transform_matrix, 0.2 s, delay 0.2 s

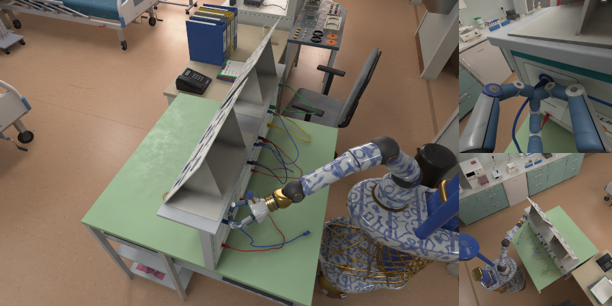R 678 471 275, 76 54 -36, 27 -77 -58, 1, tips 0 -9 133, 4 3 129, -10 4 133. Base. Camera 520 917 1185, 22 -62 -75, -95 -33 0
matrix: 0.594 0.269 0.758 0.678 -0.343 -0.767 0.542 0.471 0.728 -0.582 -0.363 0.275; gripper: 0.001; thumb: 0.000 -0.009 0.133; index: 0.004 0.003 0.129; middle: -0.010 0.004 0.133
base: 0.000 0.000 0.000

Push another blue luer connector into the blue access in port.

matrix: 0.595 0.270 0.757 0.682 -0.342 -0.767 0.542 0.471 0.728 -0.582 -0.364 0.273; gripper: 0.002; thumb: 0.000 0.006 0.122; index: -0.007 -0.004 0.119; middle: 0.011 -0.006 0.116
base: 0.001 0.000 -0.003
